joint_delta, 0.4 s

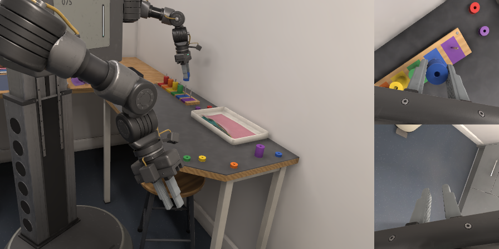R joints 93 24 -123 101 -46 -33 65, 608 -178 91, 52 5 -85, 84 10 53, 21. L joints 94 132 -103 104 -66 -1 75, 100 715 129, 26 7 -96, 25 -97 -1, 31. Torso joints 741. Base. Camera 918 -718 563, -44 81 -40, 85 51 10

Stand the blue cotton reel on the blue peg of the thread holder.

L514496469491518490491490 B500500500
